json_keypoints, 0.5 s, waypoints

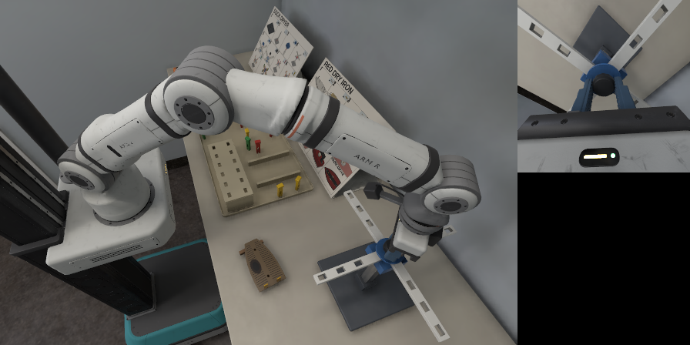R 628 -373 248, -1 1 -100, 72 70 0, 32. Base. Camera 305 -519 811, 16 60 -78, 95 -31 -4
{"arm": {"points": [628.6, -373.2, 368.4, 609.2, -390.8, 248.4, 646.5, -354.3, 248.4]}, "base": [0.0, 0.0, 0.000]}

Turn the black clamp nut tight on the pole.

{"arm": {"points": [628.8, -374.1, 368.0, 618.2, -370.1, 248.1, 637.5, -375.4, 247.9]}, "base": [-0.1, 0.0, 0.000]}
